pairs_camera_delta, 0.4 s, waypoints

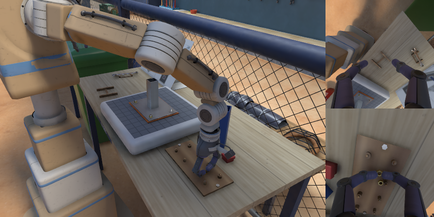R 142 213 795, 1 87 49, -75 33 -57, 7, tips 0 -13 130, 0 11 130. L -429 -324 1269, 1 87 49, 31 -47 82, 57, tips 0 37 146, 0 -36 146. Base. Camera 599, -1 -87 -50

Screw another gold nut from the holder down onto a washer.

R: position x=-1 y=-22 z=-5 rotation rx=+0.0 ry=-1.4 rz=-0.6 grip=-7 thumb thumb_x=+0 thumb_y=+4 thumb_z=-3 index index_x=+0 index_y=-7 index_z=-4 | L: position x=+0 y=+0 z=+0 rotation rx=-0.1 ry=+0.0 rz=-0.1 thumb thumb_x=+0 thumb_y=+0 thumb_z=+0 index index_x=+0 index_y=+0 index_z=+0
